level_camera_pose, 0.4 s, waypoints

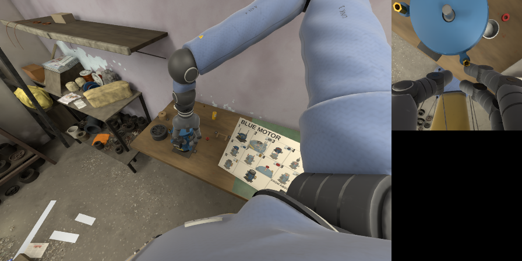R -41 524 386, -1 100 0, 98 1 17, 13, tips 0 -18 176, 15 21 180, -15 15 178. Base. Head -20 49. Camera 712, 0 76 65, 100 0 0
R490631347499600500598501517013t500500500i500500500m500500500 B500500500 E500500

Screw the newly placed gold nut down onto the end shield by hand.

R493631347499600500598501518007t500501500i500489496
